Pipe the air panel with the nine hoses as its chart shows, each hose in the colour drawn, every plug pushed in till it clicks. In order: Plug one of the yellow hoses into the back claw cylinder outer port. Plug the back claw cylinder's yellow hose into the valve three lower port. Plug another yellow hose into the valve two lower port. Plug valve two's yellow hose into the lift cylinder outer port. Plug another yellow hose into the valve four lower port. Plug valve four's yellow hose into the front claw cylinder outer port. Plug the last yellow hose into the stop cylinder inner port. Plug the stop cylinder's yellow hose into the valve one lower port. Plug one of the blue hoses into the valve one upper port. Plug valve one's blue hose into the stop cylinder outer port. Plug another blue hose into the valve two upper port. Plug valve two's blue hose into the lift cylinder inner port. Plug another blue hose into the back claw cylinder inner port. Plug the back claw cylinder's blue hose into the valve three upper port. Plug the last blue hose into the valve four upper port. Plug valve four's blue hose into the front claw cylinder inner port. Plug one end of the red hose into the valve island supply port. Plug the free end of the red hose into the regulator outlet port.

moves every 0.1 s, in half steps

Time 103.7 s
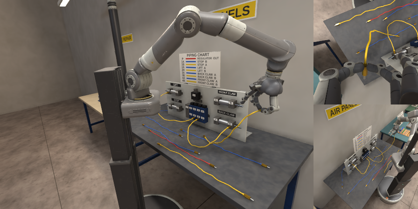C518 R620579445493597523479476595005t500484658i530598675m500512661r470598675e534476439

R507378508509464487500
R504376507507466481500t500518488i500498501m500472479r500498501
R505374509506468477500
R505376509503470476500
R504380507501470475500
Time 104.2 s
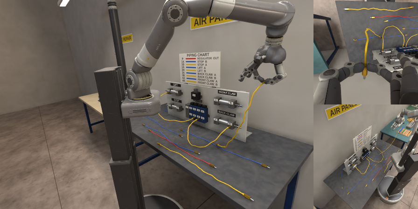C518 R622544447506596526446481582005t500484659i530596676m500512661r470596676e522464441

R502380508499472475500
R502378508499476475500e455468511
R503378510497482476500e458470512
R500388515498488478500
R486434539501494487500
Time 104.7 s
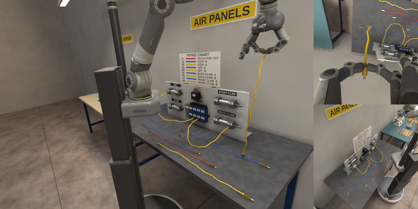C518 R622512450523594526429498571005t500484659i530596676m500512661r470596676e510454445

R471490565504498499500
R466546570507498508500
R468584568506498515500
R468598561507500517500
R466598562505500517500
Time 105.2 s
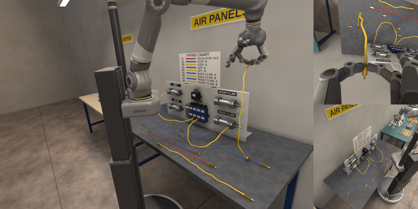C518 R613530469513594531429486570005t500484659i530596676m500512661r470596676e506451450

R465596564505500517500
R465594566503500518500
R468594568503500516500
R468592570503500516500
R467590574501500516500
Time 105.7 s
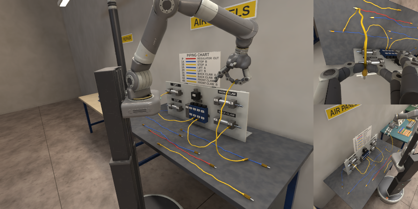C518 R603557489497594534433473569005t500484659i530596676m500512661r470596676e514454450

R468588576500498515500
R468586578499498513500
R466586578499500511500
R466586578
R466584578
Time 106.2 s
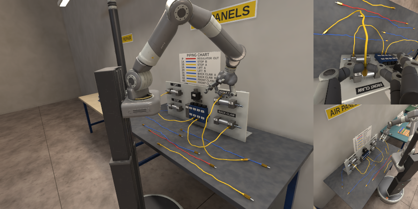C518 R594582511488593534435467569005t500484659i530596676m500512661r470596676e527461453

R466584578
R466586576
R466586576
R466584578
R466586578
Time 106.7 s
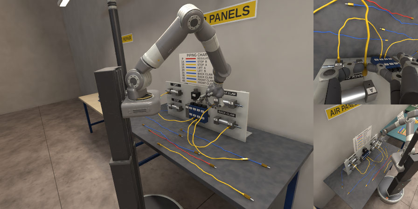C518 R585606533488593534435467569005t500484659i530596676m500512661r470596676e540470461

R466586578
R468584578
R468586578
R468586578
R468586576
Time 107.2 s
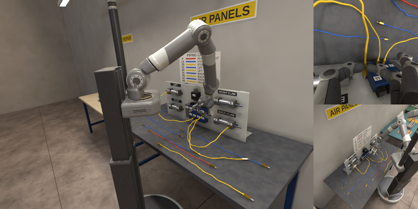C518 R576631555488593534435467569005t500484659i530596676m500512661r470596676e554485479

R474582568
R480576560
R488564545
R494554531
R498542521
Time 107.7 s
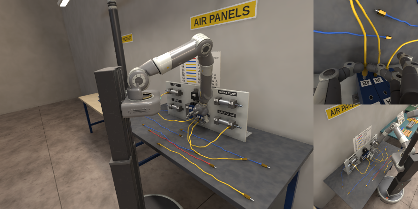C518 R571649568488593534435467569005t500484659i530596676m500512661r470596676e560500495

R500534515
R500520508
hold
hold
hold
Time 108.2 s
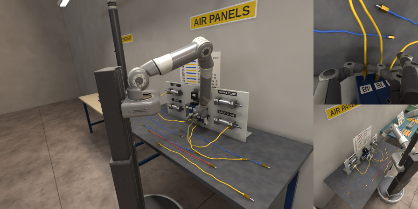C518 R571653570489593534435467569005t500484659i530596676m500512661r470596676e562504498

hold
hold
R503498503
R508498506
R508498506
R508498506
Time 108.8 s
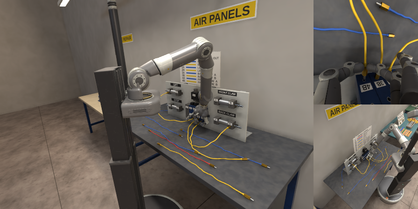C518 R573653571489593534435467569005t500484659i530596676m500512661r470596676e562504499

R508498506
R507498504
R506496505
R504494505
R506490505
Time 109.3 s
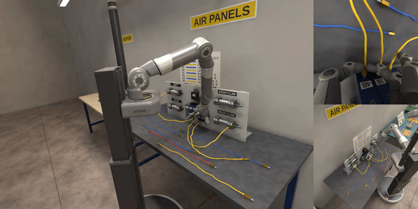C518 R574652572488593534435467569005t500484659i530596676m500512661r470596676e562505499

R509488508
R509488510
R512490511
R514492513
hold
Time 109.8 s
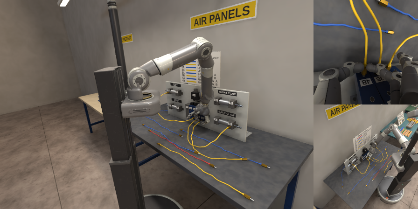C518 R575651573488593533436467569005t500483659i530596676m500512661r470596676e561504499

R509494508
R508494506
hold
hold
R506496505t500510494i500499500m500485491
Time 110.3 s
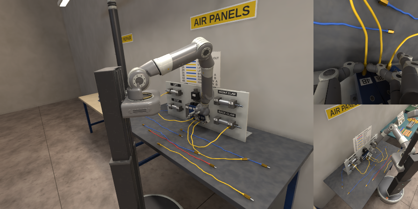C518 R575651573488593533436467569005t500483659i530596676m500512661r470596676e561504499

R503498503t500500501i500501500m500499500
R502498501t500498500i500501500m500501500
R499500498t500497500m500503500
R492504494501504498500t500496499i500499500m500504499
R484508488501510498500t500496499i500507496m500506499r500508496
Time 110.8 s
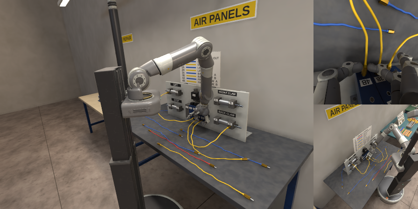C518 R574651573490593535437467570011t500480659i530596676m500515660r470596676e561504499

R480508487503512497500t500499499i500516491m500504500r500517490
R482506489503512497500i500517490m500502500r500522486
R491504492t500501499i500516489
R495502497i500514490r500512491
R498500501t500501500i500511492r500508494
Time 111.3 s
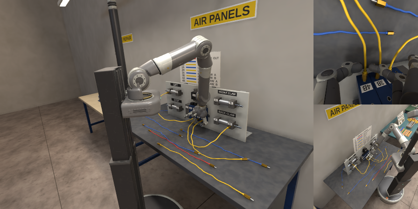C518 R571653571494593537441467574015t500479658i530620661m500518660r470620661e561502499

Rt500501500
Ri500502498
Ri500501499r500501499
Rt500502500m500498500
Rt500505500m500495500
R500500500502500499500m500495500
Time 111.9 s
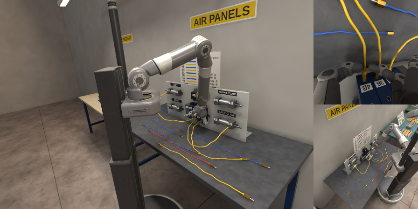C518 R571653571494593536441467574011t500482658i530623659m500516660r470625657e561502500

Rt500504500m500495500
Rt500504500m500495500
Rt500504500m500495500
Rt500504500m500494500
Rt500500499m500494499
Rt500505497i500501499m500491495r500498501
Rt500512492i500498502m500481487r500495505
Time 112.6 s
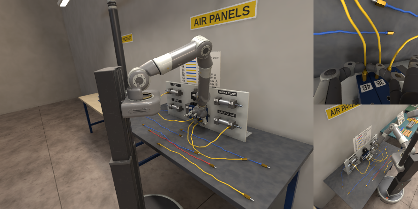C518 R571653571494593537441467574001t500485659i530623659m500509661r470624657e561502499

Rt500518488i500494505m500474480r500493506
Rt500518488i500491507m500474480r500492506
Ri500491507r500492506
R502500501t500516490i500494504r500492506
R507500504i500497502m500475483r500492505
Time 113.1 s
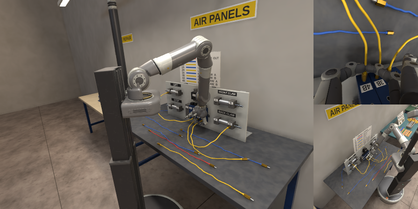C518 R571653571494593537441467574000t500489657i530610669m500507659r470613666e561503499

R510498507r500492505
R511496509500500500500r500492505
R514496511m500475482r500492505
R516496512i500502499r500492505
R518496513r500494503
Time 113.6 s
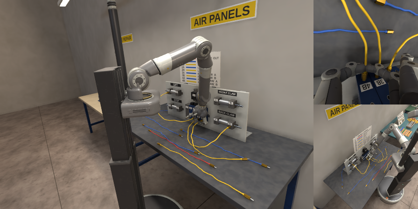C518 R572653572493593537441466574000t500489657i530606672m500507659r470601674e561503499

R519496515
R521498515
R521498515r500498501
R518496513r500498501
hold
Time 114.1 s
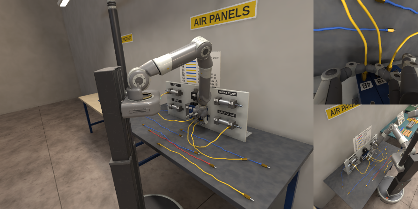C518 R573653573493593537442466574000t500489657i530608670m500507659r470596676e561504500

hold
R511498509t500515490i500501499m500476483r500500499
R507498504t500507494i500506496m500487490r500509495
R505498503t500494500i500509494m500505498r500523486
R502496499t500487501i500510493m500515501r500522487
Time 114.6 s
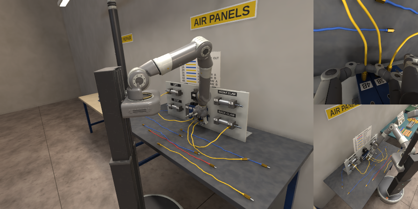C518 R573653572494593537441466574000t500487657i530613667m500508659r470605671e561503500

R502486493t500487501m500516501r500516489
R501474489t500489501i500505496m500513502r500510491
R499460484t500496500i500507494m500505501
R502450479i500506494m500501500r500505496
R510444464497506503500m500499500
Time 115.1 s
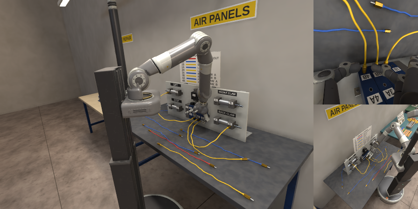C518 R573644569494593537441467574026t500475657i530622659m500524660r470620662e559496495

R517444445495512504500i500503497r500505496e477446465
R532454422491516505500i500503497m500499500r500504496e478452459
R542470402490520507500i500503497e483466455
R550484394488526508500i500503497e488478460
R552494393486528508500i500503497e491484469
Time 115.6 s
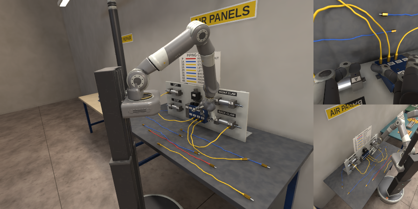C518 R583633546496595530457471585025t500475658i530619662m500523660r470624657e553484483

R550496394484530509500i500503497
R550496392483534507500
R549496390483534505500i500503497
R549496390485534504500i500503497
R550496392484534503500
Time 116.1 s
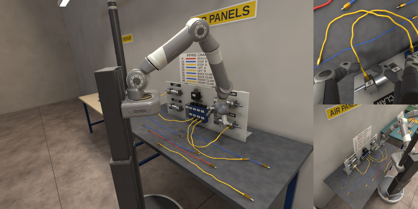C518 R596632515497598518488482598025t500475658i530617664m500523660r470625657e551481477

R550496392484534503500
R548496392484534503500i500506495
R547498390484532501500i500506495
R547504390485528498500
R547518395489524499500i500505496
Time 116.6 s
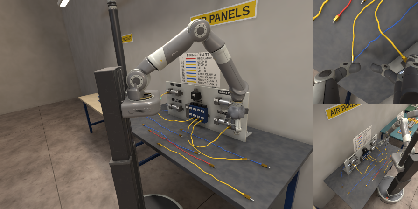C518 R610632484499600504519496598025t500475658i530618663m500523660r470625657e552483474

R535552419491518498500i500505496
R524582445493514498500i500505496
R512590476i500504496
R503580495e528560511
R499548502i500503497e517534514
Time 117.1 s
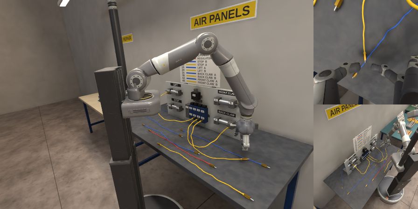C518 R616651470499600500530500595025t500475658i530621660m500523660r470625657e561500471

Ri500505496e504508505
hold
R498500501i500503497
hold
hold
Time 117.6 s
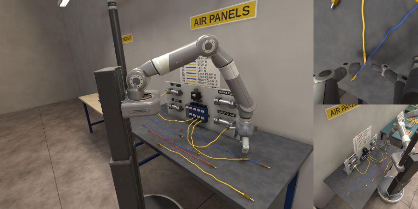C518 R615653471500600500530500595025t500475658i530625656m500523660r470625657e562501472

R496528495500488500500
R495556489500476500500
R495562489500480500500
R498552494499490498500
R498542499
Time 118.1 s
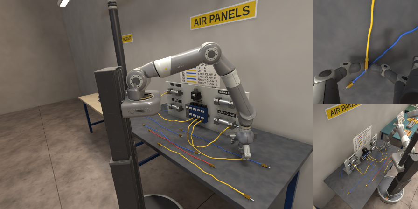C518 R615666469500600500517500599025t500475658i530625656m500523660r470625656e564511469

R498532499
R499518496500500500500
R498506492
R500500492
R500502492
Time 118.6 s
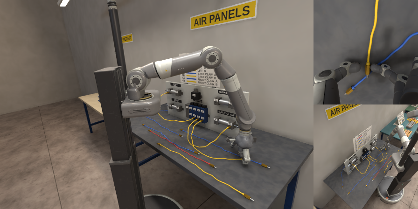C518 R614670467500600500516500599025t500475658i530625656m500523660r470625656e565515468

R501506496
R500506500
hold
hold
hold
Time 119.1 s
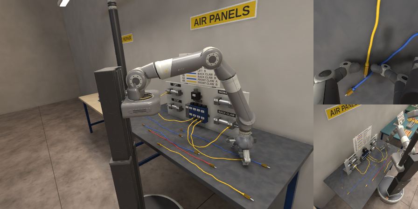C518 R614671467500600500517500599025t500475658i530625656m500523660r470625656e565516468

hold
Rt500505500m500495500
R500500500
Rm500495500
Rt500503500m500495500
Rt500503500m500495500
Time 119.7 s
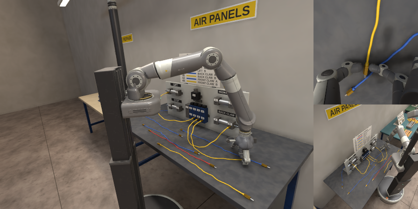C518 R614671467500600500517500599014t500479658i530625656m500517660r470625656e565516468

Rt500503500m500495500
Rt500504500m500495500
Rt500504500m500495500
Rt500502498i500499501m500496497r500499501
Rt500508494i500494505m500486490r500495505
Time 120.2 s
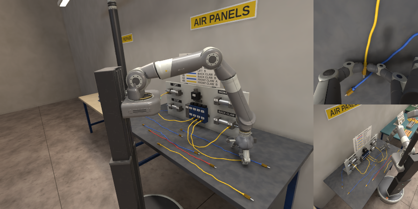C518 R614671467500600500517500599006t500482659i530625656m500512661r470625657e565516468

Rt500514490i500493506m500477483r500493506
Rt500517489i500493506m500474481r500493506
Rt500518489i500492506m500473481r500492506
Ri500492506r500492506
Ri500492506r500492506
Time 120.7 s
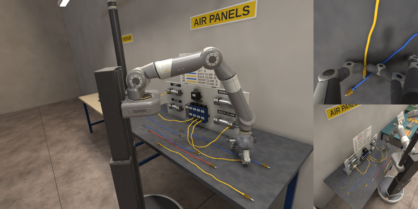C518 R614671467500600500517500599005t500483658i530614665m500512660r470614665e565516468

Ri500492505r500492505
Ri500492505r500492505
Ri500492505r500492505
Ri500492505r500492505
hold
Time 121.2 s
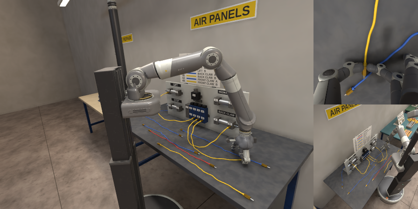C518 R614671467500600501516499599005t500483658i530608669m500512660r470608669e565516467

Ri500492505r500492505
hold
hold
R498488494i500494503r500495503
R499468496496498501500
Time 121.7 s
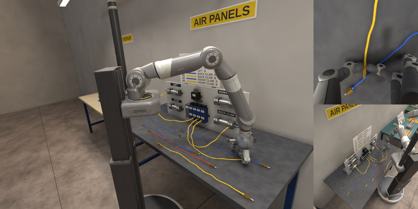C518 R614670467500600501516499599005t500483658i530604672m500512660r470604672e565515467

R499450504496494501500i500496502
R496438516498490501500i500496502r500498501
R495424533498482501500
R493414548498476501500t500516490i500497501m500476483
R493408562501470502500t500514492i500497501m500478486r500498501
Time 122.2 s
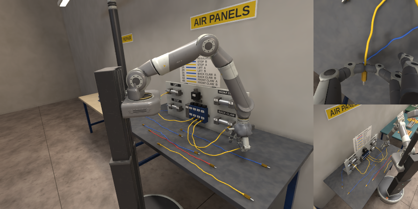C518 R613651474501600499503501600000t500486657i530597675m500508658r470601674e560498471

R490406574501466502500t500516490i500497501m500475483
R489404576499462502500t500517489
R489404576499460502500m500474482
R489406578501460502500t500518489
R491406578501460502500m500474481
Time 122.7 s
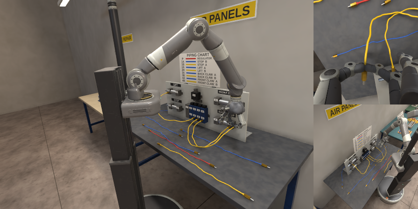C518 R611625494501600499467501594000t500486658i530595676m500507659r470600675e550479479

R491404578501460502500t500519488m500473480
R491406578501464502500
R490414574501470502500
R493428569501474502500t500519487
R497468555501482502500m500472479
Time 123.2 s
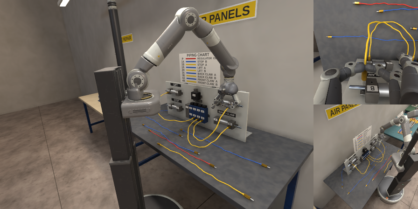C518 R608600515501600500438501579000t500487659i530595676m500507660r470599675e540467484

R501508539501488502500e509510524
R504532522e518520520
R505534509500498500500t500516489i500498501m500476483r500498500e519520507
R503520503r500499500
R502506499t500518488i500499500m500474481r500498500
